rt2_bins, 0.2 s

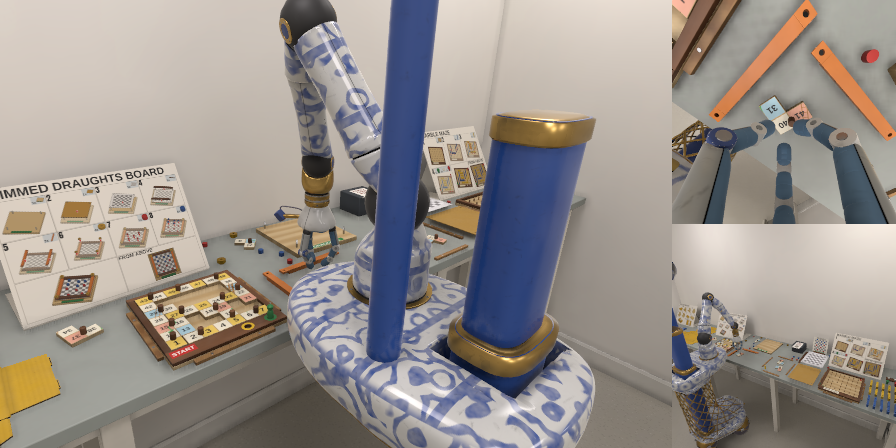R 348 -60 70, 0 0 -100, 23 -97 0, 25, tips 0 -20 147, 18 10 147, -17 10 147. Base. Camera -388 562 542, 68 -64 -36, -67 -74 3

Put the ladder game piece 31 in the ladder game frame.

0 126 120 121 128 128 128 211 128 128 128 128 128 128 128 128 128 128 128 128
